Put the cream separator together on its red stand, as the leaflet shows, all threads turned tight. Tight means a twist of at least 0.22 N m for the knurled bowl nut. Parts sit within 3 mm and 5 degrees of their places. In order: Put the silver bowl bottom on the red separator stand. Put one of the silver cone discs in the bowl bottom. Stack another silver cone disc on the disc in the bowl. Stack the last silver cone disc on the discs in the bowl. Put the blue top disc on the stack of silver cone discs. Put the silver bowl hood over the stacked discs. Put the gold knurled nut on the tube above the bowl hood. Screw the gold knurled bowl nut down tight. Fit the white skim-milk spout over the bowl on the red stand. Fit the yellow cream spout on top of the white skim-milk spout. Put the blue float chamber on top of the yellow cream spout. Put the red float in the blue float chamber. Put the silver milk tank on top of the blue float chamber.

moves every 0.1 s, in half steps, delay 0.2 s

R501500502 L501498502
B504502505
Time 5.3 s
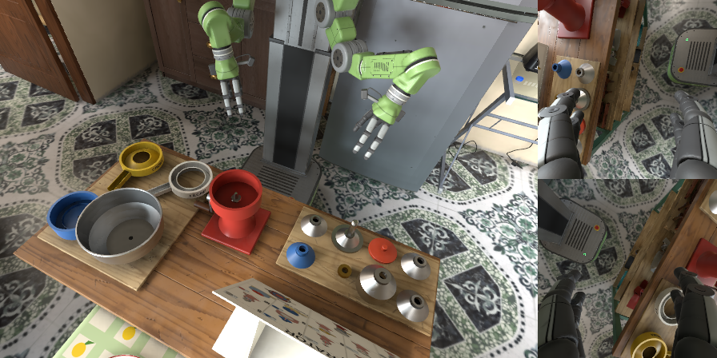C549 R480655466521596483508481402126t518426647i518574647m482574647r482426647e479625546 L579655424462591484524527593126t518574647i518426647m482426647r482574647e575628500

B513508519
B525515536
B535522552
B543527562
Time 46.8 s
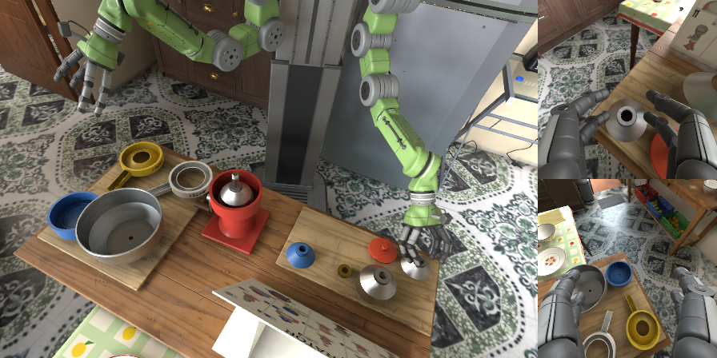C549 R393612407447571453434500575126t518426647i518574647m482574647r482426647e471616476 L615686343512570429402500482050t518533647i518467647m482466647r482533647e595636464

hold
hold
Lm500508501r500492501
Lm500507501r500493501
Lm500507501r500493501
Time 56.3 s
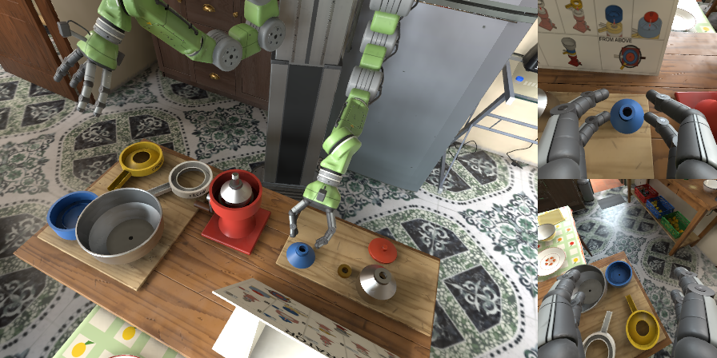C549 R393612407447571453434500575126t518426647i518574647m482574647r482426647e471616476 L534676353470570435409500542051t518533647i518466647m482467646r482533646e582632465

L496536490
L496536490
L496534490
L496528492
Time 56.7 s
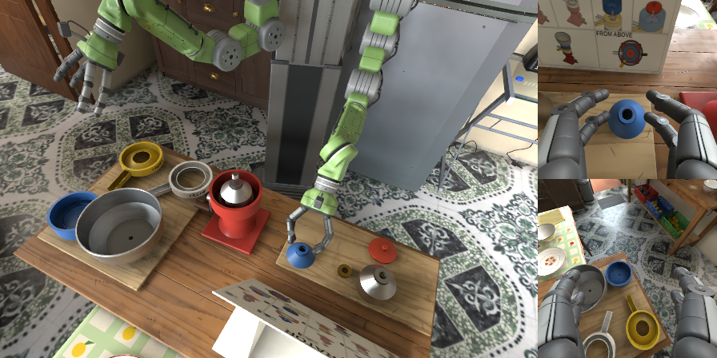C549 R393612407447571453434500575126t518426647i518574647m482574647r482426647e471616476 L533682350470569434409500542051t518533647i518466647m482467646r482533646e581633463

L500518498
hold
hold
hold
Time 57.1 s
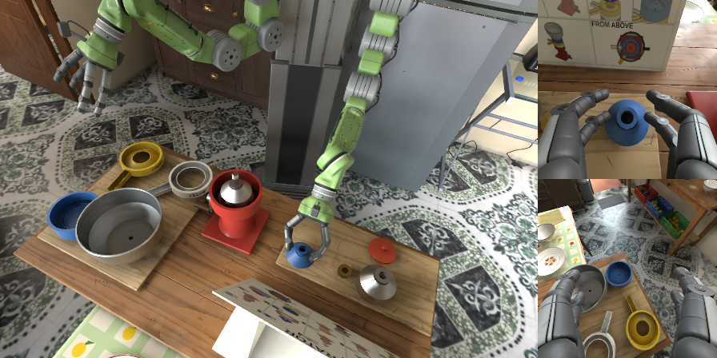C549 R393612407447571453434500575126t518426647i518574647m482574647r482426647e471616476 L532687349470569434409500542051t518533647i518466647m482467646r482533646e580635461

Lm500509500r500491500
Lm500506502r500494502
Lm500506502r500494502
Lm500507501r500493501
Lm500509500r500491500
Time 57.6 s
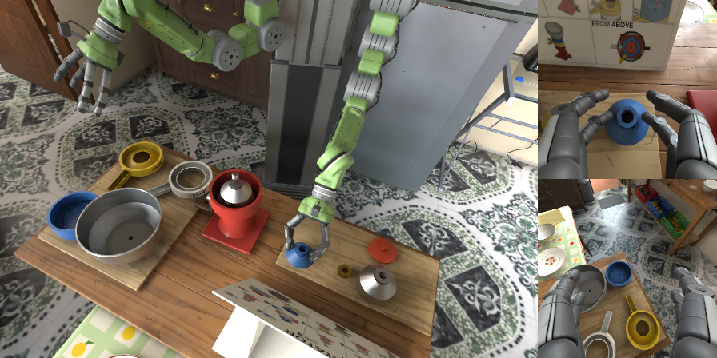C549 R393612407447571453434500575126t518426647i518574647m482574647r482426647e471616476 L533687349470569434409500542051t518533647i518466647m482472647r482528647e580635461

Lm500510499r500490499
Lm500510499r500490499
Lm500511498r500489498
Lm500510498
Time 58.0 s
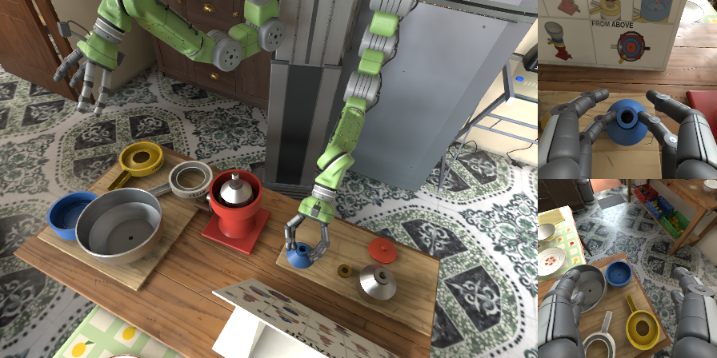C549 R393612407447571453434500575126t518426647i518574647m482574647r482426647e471616476 L532687349470569434409500542051t518533647i518466647m482479648r482522649e580635461

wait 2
L500480502
L498460502500502500500
L490434506500506500500
L482416512500508500500
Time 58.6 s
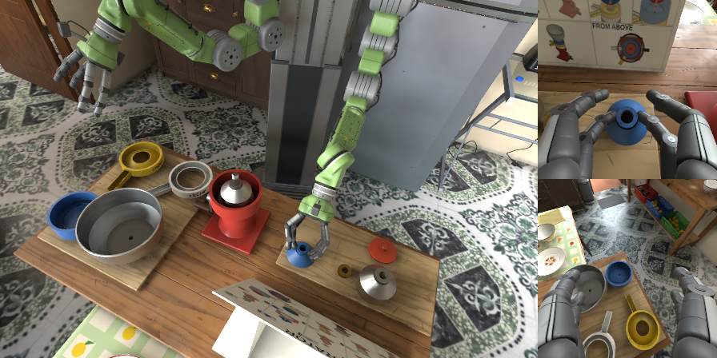C549 R393612407447571453434500575126t518426647i518574647m482574647r482426647e471616476 L532685349470569434409500542051t518533647i518466647m482479649r482521649e580634461

L472404516500510500500
L468400520500512500500
L464400522500514500500
L458402524500514500500
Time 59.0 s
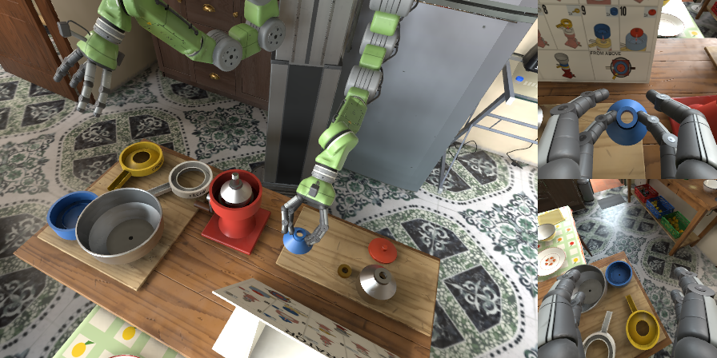C549 R393612407447571453434500575126t518426647i518574647m482574647r482426647e471616476 L527667352466569436412501548051t518533647i518466647m482479649r482521649e580630462

L454404524500512502500
L452406526500512502500
L448410530502514500500
L442416534502514500500
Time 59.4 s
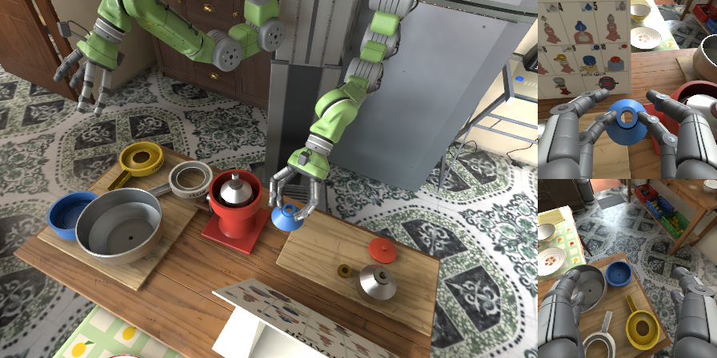C549 R393612407447571453434500575126t518426647i518574647m482574647r482426647e471616476 L518647357460569440417500556051t518533647i518466647m482479649r482521649e578624461

Re500498500 L434426539500512500500e470480484
L428436543500512500500e466486488
L420456545500512500500e464484494
L416478547500512500500e466484500
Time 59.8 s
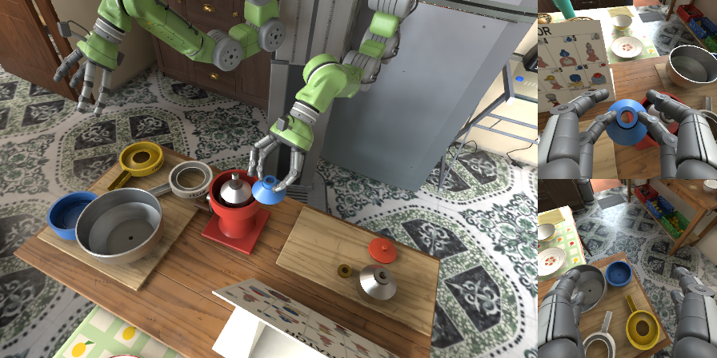C549 R393612407447571453434500575126t518426647i518574647m482574647r482426647e471616476 L504630364455569444422501563051t518533647i518466647m482479649r482521649e573617459

L426502543500512500500e472496504
L446514534500510502500e480504504
L472512518e490504504
Le496502500
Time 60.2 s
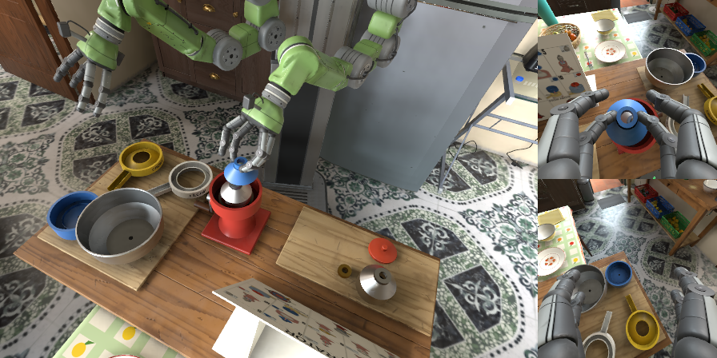C549 R393612407447571453434500575126t518426647i518574647m482574647r482426647e471616476 L487627373451570448428501569051t518533647i518466647m482479649r482521649e566615458

hold
hold
hold
hold
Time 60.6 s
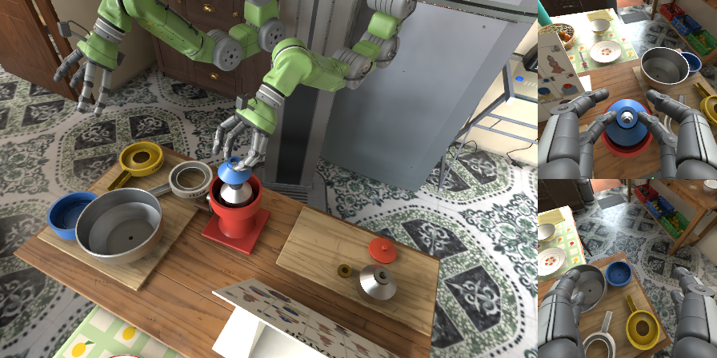C549 R393612407447571453434500575126t518426647i518574647m482574647r482426647e471616476 L485628374449569448429501570051t518533647i518466647m482479649r482521649e565616459

L502516504
L502534506
L502546504
L504546502
L504548502
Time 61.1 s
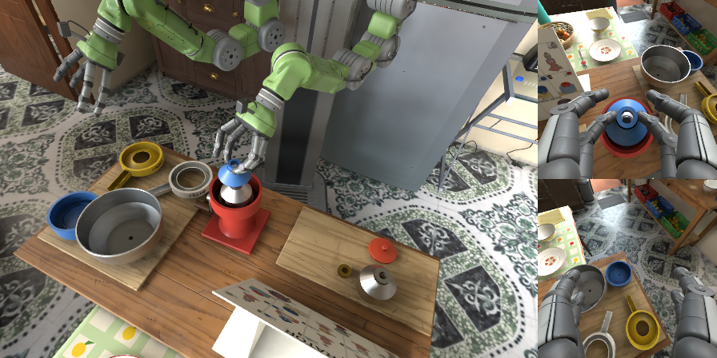C549 R393612407447571453434500575126t518426647i518574647m482574647r482426647e471616476 L485632375449569449429500570051t518533647i518466647m482479649r482521649e565617460

L502544502
L502536502
L502524502
L502510502
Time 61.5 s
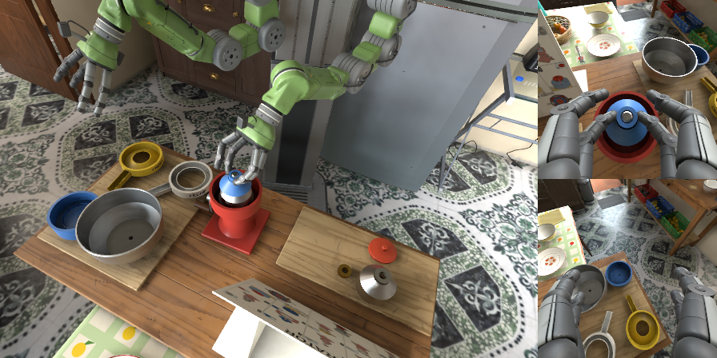C549 R393612407447571453434500575126t518426647i518574647m482574647r482426647e471616476 L485641375449569449429500570051t518533647i518466647m482479649r482521649e567621461

hold
hold
Lm500507498r500492498
Lm500503500r500497500
Lt500501500i500499500m500499500r500501500
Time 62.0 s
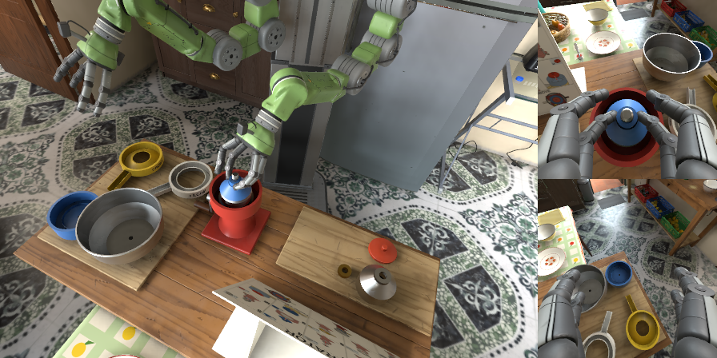C549 R393612407447571453434500575126t518426647i518574647m482574647r482426647e471616476 L485645375449569448429500570051t518533647i518466647m482479649r482521649e567623462

Lt500502500i500498500m500499500r500501500
L502500502t500503500i500497500m500498499r500502499
Lt500503500i500497500m500498499r500502499
Lt500506500i500494500m500494499r500506499
Lt500510500i500490500m500486498r500514498
Lt500507500i500492500m500483498r500517498
Lt500502500i500497500m500488499r500512499
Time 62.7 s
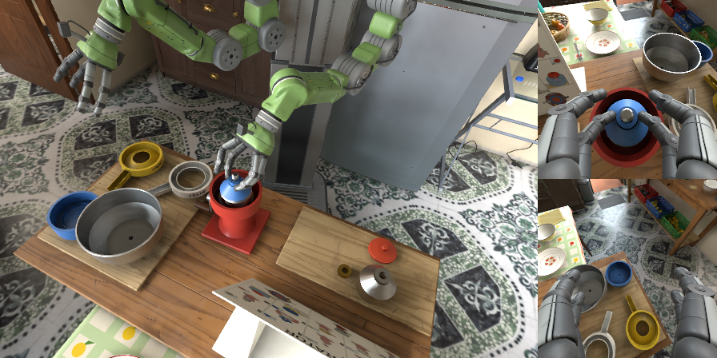C549 R393612407447571453434500575126t518426647i518574647m482574647r482426647e471616476 L485646375449569448429500570059t518538647i518463647m482475648r482525648e567623462

Lt500498500i500501500
Lt500497500i500503500m500499500
L504494502t500497500i500504500
L504472502
